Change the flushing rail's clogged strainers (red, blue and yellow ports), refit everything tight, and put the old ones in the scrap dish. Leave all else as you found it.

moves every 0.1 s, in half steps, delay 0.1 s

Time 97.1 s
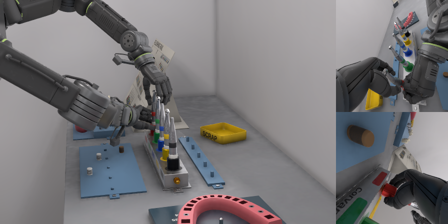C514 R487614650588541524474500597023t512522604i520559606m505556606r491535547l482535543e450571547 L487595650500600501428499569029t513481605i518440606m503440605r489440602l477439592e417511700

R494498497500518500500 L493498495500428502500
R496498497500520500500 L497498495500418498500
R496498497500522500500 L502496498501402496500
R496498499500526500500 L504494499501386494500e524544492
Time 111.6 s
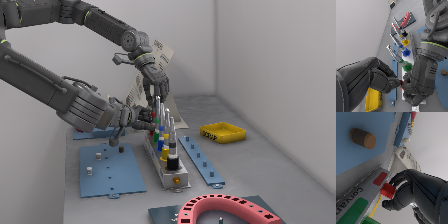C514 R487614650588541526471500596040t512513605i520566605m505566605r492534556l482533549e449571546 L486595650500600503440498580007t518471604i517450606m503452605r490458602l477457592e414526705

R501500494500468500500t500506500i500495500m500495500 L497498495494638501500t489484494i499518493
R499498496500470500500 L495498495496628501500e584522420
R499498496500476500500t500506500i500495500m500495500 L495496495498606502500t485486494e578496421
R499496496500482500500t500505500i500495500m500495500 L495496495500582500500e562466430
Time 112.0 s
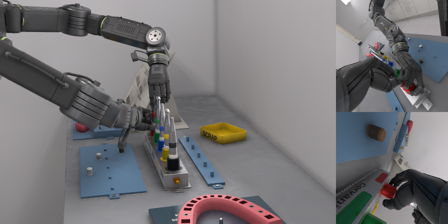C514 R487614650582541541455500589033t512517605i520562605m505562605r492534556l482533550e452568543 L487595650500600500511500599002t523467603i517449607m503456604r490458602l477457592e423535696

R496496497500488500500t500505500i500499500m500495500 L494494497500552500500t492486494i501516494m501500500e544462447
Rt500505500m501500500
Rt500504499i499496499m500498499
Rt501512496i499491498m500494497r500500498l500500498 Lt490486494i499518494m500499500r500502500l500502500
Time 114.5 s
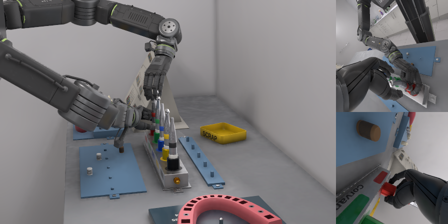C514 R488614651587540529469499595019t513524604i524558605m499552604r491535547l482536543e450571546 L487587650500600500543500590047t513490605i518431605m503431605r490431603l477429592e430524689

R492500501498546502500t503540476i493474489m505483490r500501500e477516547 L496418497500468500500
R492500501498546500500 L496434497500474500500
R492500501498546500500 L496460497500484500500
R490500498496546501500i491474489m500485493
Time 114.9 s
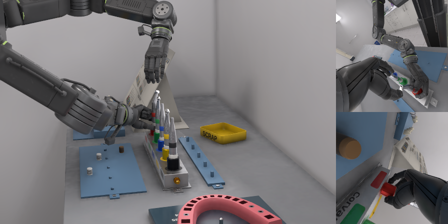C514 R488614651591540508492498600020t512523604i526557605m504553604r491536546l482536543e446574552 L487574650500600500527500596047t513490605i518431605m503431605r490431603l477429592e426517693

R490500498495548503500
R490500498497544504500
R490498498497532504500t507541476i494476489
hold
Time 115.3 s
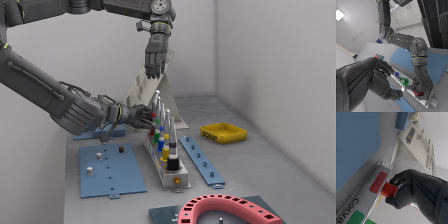C514 R488614650591539485517499599019t509524604i522557605m505553604r491536546l481535542e441577561 L487572650500600500523500597047t513490605i518431605m503431605r490431603l477429592e425516694

hold
Rt508541476i491474489
R489498496499504506500
R489498496 L494496497
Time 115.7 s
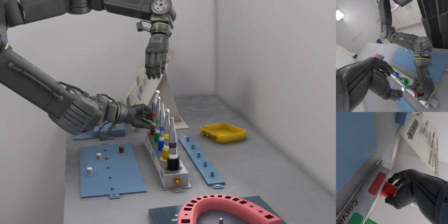C514 R488614650590539479523499597018t510524604i525556605m505552604r491537546l482536542e440577564 L487572650500600500523500597047t513490605i518431605m503431605r490431603l477429592e425516694

Rt510541475i498477490
Ri500479491
Rt506531486i502485495m500490495
Rt501510498i502495499m501497499
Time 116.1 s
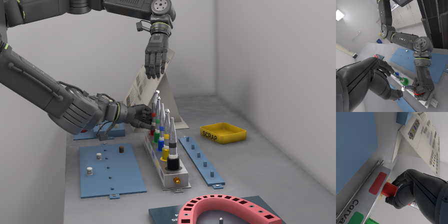C514 R488614650589539477524501597017t510524604i514555604m504552604r491537547l482536542e439577564 L487572650500600500523500597047t513490605i518431605m503431605r490431603l477429592e425516694

Rt500499500i501500500m501500500
Rt500499500i499501500m500501500
Rt500498499i500501499m499501499
Rt500498499i500501499m499501499
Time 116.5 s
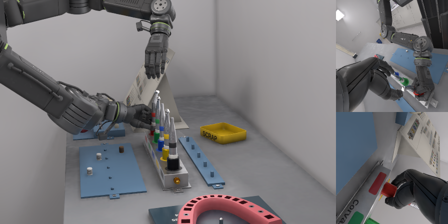C514 R488614650589540477525500597023t509522604i516559605m505555605r491536547l482536543e439577564 L487572650500600500523500597047t513490605i518431605m503431605r490431603l477429592e425516694

Rt501492500i500504500m500504499r500499501l500499501
Rt502490500i502510500m501509499r500500503l500498503
Rt502493500i503512500m501510499r500499504l501498505
Rt502497500i503506500m501507500l500499503
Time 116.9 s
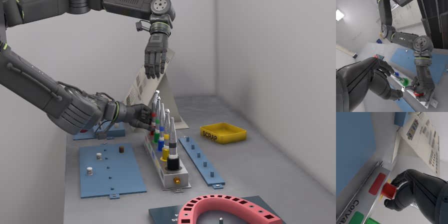C514 R487614650588541477525500597034t510516604i516564605m504561605r491536548l481535544e439577564 L486572650500600500523500597047t513490605i518431605m503431605r490431603l477429592e425516694

R498498498500498500500i502499500m500502501r500498504l500500503
R498498498500492500500t501500501i501495500m500499501
R499498496500484500500i501495500r500499503
R499498494500474500500l501500501
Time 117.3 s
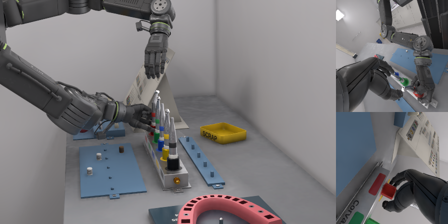C514 R487614650589541478524500597043t512513604i519568605m505567605r491534553l481534548e439577564 L486572650500600500523500597047t513490605i518431605m503431605r490431603l477429592e425516694

R499498494500464500500r500500502e531486455
R499498494500458498500
R499498494500456500500l500499501
R499500494502456500500
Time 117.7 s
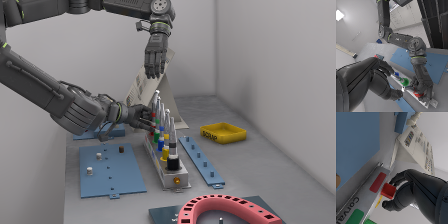C514 R487614650591541494507500600041t512513605i520565605m505566605r491534555l482534549e443576557 L486572650500600500523500597047t513490605i518431605m503431605r490431603l477429592e425516694

R499498494502456500500
R499498494502456500500
R499498494500456500500
R499498494500456500500
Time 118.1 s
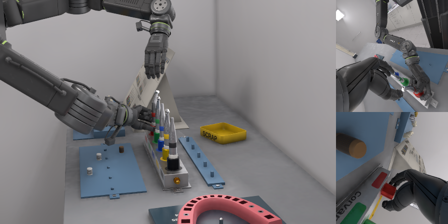C514 R487614650590541516482500598041t512513605i520565605m505566605r491534556l482533550e448573549 L486572650500600500523500597047t513490605i518431605m503431605r490431603l477429592e425516694

R499498494500456500500
R499498494500456500500
R501498494500460500500
R501498494500472500500
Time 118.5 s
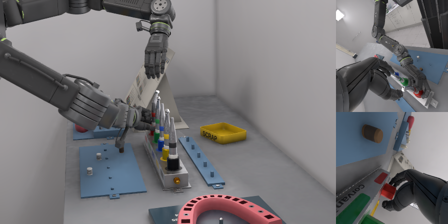C514 R487614650583541538458500591041t512513605i520565605m505566605r491534556l482533550e451569544 L486572650500600500523500597047t513490605i518431605m503431605r490431603l477429592e425516694

hold
hold
Rt500503500i500497500m500497500
Rt500505500i500495500m500495500
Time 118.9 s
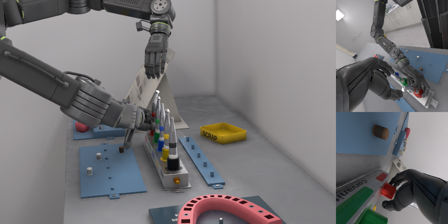C514 R487614650578541548448500585041t512513605i520565605m505566605r491534556l482533550e452567542 L486572650500600500523500597047t513490605i518431605m503431605r490431603l477429592e425516694

Rt500505500m500495500
Rt500505500i500496500m500495500
Rt500505500i500501500m500495500
Rt500505500i500501500m500495500
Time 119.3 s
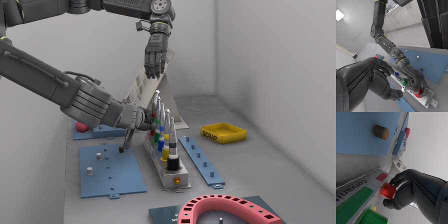C514 R487614650578541548448500585031t512518605i520561605m505561605r491534556l482533550e452567542 L486572650500600500523500597047t513490605i518431605m503431605r490431603l477429592e425516694

Rt500505500m500499500
Rt501510497i499494499m500495498r500500499
Rt503527490i498485497m500487494r500500498l501501498
Rt506540479i498478493m499479490
R496498499t506541477i498477492m499478489r500500497
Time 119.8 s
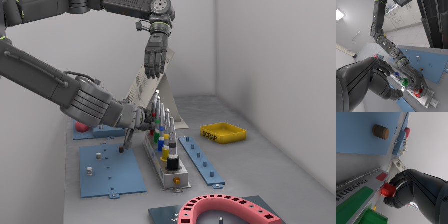C514 R487614650578541548448500585025t512522604i520561605m505558605r491534555l482533550e452567542 L486572650500600500523500597047t513490605i518431605m503431605r490431603l477429592e425516694

R494498499500506500500i498477492m499477489l500500498
R492498497500516500500t507541476r500500498
R492498499502526502500m499479490r500500498l500500498e496506513
R492498499502536502500r500500498
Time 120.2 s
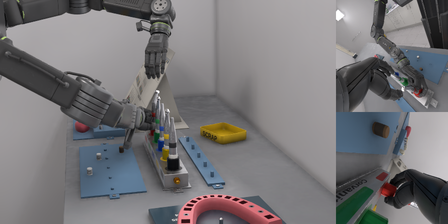C514 R488614651579540545450501587022t512523604i521559605m506556605r492534552l482533547e452568542 L487572650500600500523500597047t513490605i518431605m503431605r490431603l477429592e425516694

R492498499500540500500
R492498499500544500500r500501498l500501498
R492498499500544500500
R492498499500546500500
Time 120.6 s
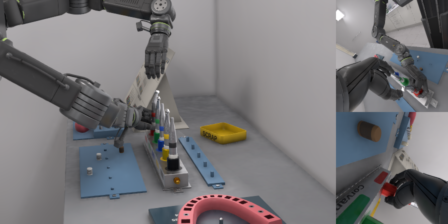C514 R488614651587541528469500595020t511524604i521558605m505555605r492534550l482534545e450570546 L487572650500600500523500597047t513490605i518431605m503431605r490431603l477429592e425516694

R492496499500546500500i496478492r500501498l500501498
R492496499500546500500
R492496499500546500500
R490496498500546502500
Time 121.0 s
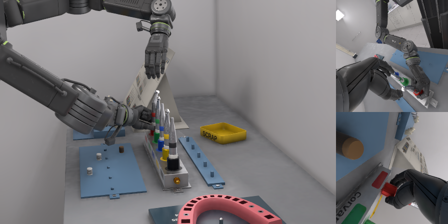C514 R488614650591540507492500600019t510524604i519557605m505554604r492537546l481535543e446574552 L487572650500600500523500597047t513490605i518431605m503431605r490431603l477429592e425516694

R490496498500548502500e468510563
R490496500499544504500
R490496498501532504500t511541476i499480493m499483491
R490496498501520504500
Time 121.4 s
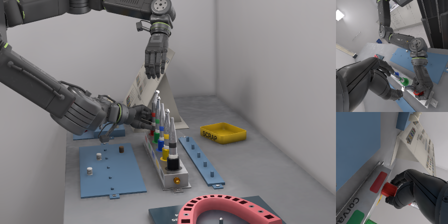C514 R488614650591539485516500599018t509524604i519557605m505553604r492536545l482535542e441576561 L487572650500600500523500597047t513490605i518431605m503431605r490431603l477429592e425516694

hold
hold
Ri496478492m505485492
Rt510540477i496479492
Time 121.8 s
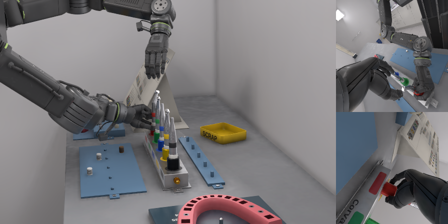C514 R488614650589539478524500597018t510525604i521558605m499552604r492536546l482535542e440577564 L487572650500600500523500597047t513490605i518431605m503431605r490431603l477429592e425516694

Rt505521492i499490497m503492496
Rt500499500i502500500m498499500
Ri501501500m498500500
Rt500498500i501501500m499501499
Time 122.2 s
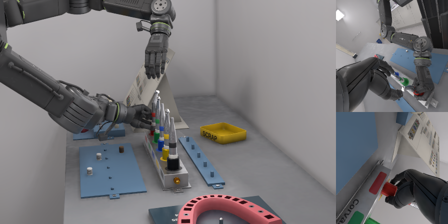C514 R488614650589539478524500597020t510524604i520559605m501553605r492536546l482535542e440577564 L487572650500600500523500597047t513490605i518431605m503431605r490431603l477429592e425516694

Rt500499500i501501500m499501499l500500499
Rt501497500i501502500m499502499l500499500
Rt502489500i500508500m500509500r500500501l501499503
Rt502490500i499511500m505512500r500498505l501497504
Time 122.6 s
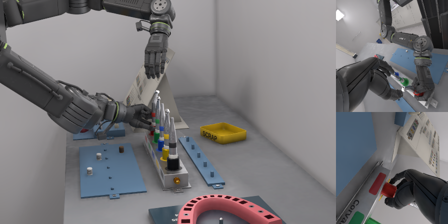C514 R487614650589541477525500597026t510521604i521562605m498557605r492536547l481535542e440577564 L486572650500600500523500597047t513490605i518431605m503431605r490431603l477429592e425516694

Rt502493500i499507500m505511500r500499504l500499504
Rt501498500i499500500m505503500r500498506
R498498498500496500500t501500500i500496500m503499500l500500502
R499498496500488500500i500495500m502497500r500499504
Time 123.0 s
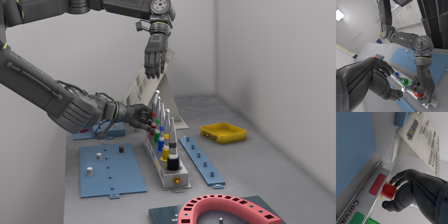C514 R487614650588541477525500597045t512512604i520570605m503568605r492535551l482533546e440577564 L486572650500600500523500597047t513490605i518431605m503431605r490431603l477429592e425516694

R499498496500478500500
R499498494500468500500l500500501
R499498494500462500500l500500501
R499498494500458500500l500500501
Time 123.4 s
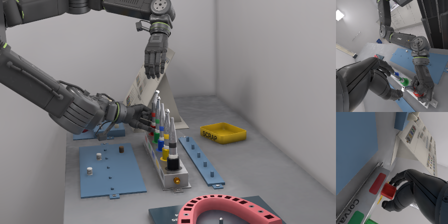C514 R487614650590541486515500599041t513512604i520566605m505566605r492533555l482533548e442576560 L486572650500600500523500597047t513490605i518431605m503431605r490431603l477429592e425516694

R499498494500456500500l501500501
R499498494500456500500l501500501
R499498494502456500500l500500501
R499498494502456500500l500500501
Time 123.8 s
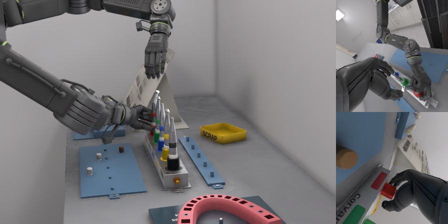C514 R487614650591541508491500600041t513512604i520566605m505565605r492534555l482533549e446574552 L486572650500600500523500597047t513490605i518431605m503431605r490431603l477429592e425516694

R499500494500456500500
R499498494500456500500
R499498494500456500500
R501498494500456500500
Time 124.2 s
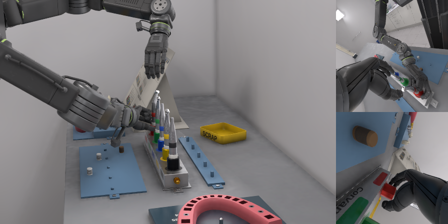C514 R487614650586541530467500594041t513512604i520565605m505565605r492533555l482533550e450570545 L486572650500600500523500597047t513490605i518431605m503431605r490431603l477429592e425516694

R499498494500464500500
hold
hold
Ri500499500
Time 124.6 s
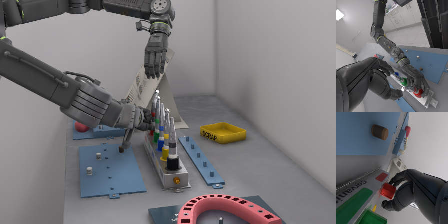C514 R487614650578541547448500586041t513512604i520565605m505565605r492533555l482533550e452567542 L486572650500600500523500597047t513490605i518431605m503431605r490431603l477429592e425516694

Rt500505500i500495500m500495500
hold
Rt500505500i500495500m500495500
Rt500504500i500495500m500495500
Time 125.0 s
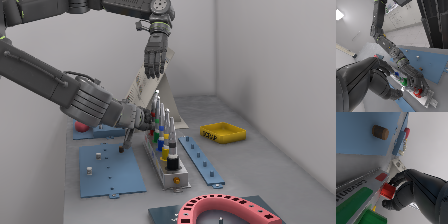C514 R487614650578541548447500585034t513516604i520562605m505562605r492533555l482533550e452567542 L486572650500600500523500597047t513490605i518431605m503431605r490431603l477429592e425516694

Rt500504500i500499500m500495500
Rt500504500m500495500
Rt500499500i500498500m500499500
Rt501517495i499488497m500492496r500500499l500500499
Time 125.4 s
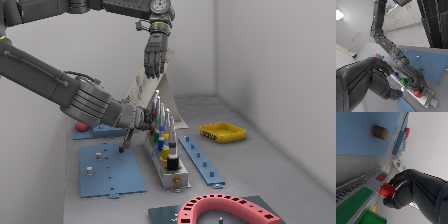C514 R487614650578541548448500585028t513519605i520560606m505558606r492533555l482533550e452567542 L486572650500600500523500597047t513490605i518431605m503431605r490431603l477429592e425516694

Rt503533486i498480494m499484492r500500497l500500498
Rt505542477i497475490m499478489l501500498
R498498498500504500500t506541478m499479490l501500498
R498498498500510500500i495475490m498479490r500500498l501501498
R496500497500520500500r500500498l500500498e496504511
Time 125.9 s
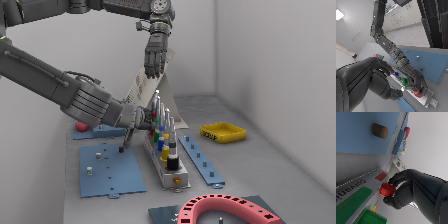C514 R487614651578541547449500586023t514522604i523558605m507557605r492533553l483533547e452567542 L486572650500600500523500597047t513490605i518431605m503431605r490431603l477429592e425516694

R496498499500530500500r500500498l500500498
R492496501500538500500
R492496501502542500500t506538479i502475490m506481490r500500498l500500498
R492496501502544500500
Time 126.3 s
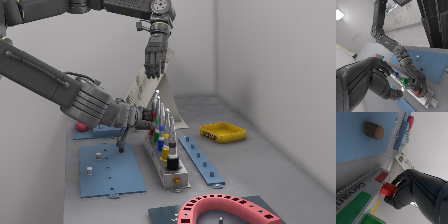C514 R488614650585541533463501593020t512524603i515558605m499554604r492533550l482533545e451568544 L487572650500600500523500597047t513490605i518431605m503431605r490431603l477429592e425516694

R492498501502544500500
R492500499500546500500t505539479i497476491r500501499l500501499
R492500499498546500500e475520548
R492500499498546502500e474516552
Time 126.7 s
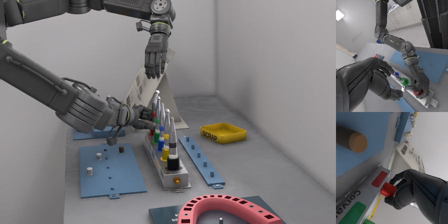C514 R488614651591540513487499599019t511523604i521557605m501553604r492534547l482534543e448573549 L487572650500600500523500597047t513490605i518431605m503431605r490431603l477429592e425516694

R490498498498546502500t506539478m503483491r499502500l500501500e473514556
R490498498500546502500
R490498498500546502500
R490498498499538504500
